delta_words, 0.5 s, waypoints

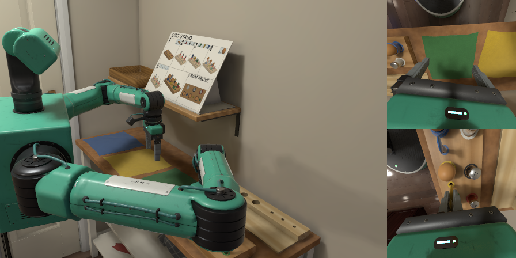R 64 632 899, 0 100 0, 81 0 59, 9. L -143 562 1217, 0 100 0, -39 0 92, 110. Base. Camera 741, 1 35 93, 100 -3 0

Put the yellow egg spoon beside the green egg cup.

R down 14 away 1 close 2 L right 0
